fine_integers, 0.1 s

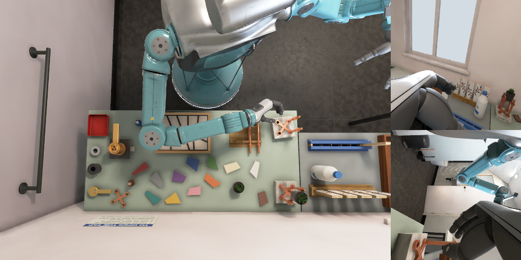R 450 92 120, 50 59 -63, -58 77 26, 23, tips 15 28 125, 21 66 126, 4 66 126. L 440 375 307, 38 -69 -61, -91 -41 -11, 96, tips 15 12 123, 21 -106 124, 4 -106 125. Base. Camera 496 -254 1111, -10 3 -99, 35 94 -1
45048,9247,11958,-6126,22567,6293,2311,1480,2777,12485,2096,6609,12578,427,6567,12587,44029,37512,30697,20777,-14230,11014,9600,1512,1193,12311,2121,-10562,12426,407,-10615,12531,0,0,0

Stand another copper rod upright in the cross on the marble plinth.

45445,7204,11942,-5269,24079,6799,2311,1482,2772,12481,2093,6617,12576,430,6575,12584,44032,37506,30699,20783,-14232,11008,9600,1510,1192,12311,2122,-10561,12426,407,-10613,12531,-2,-23,-4
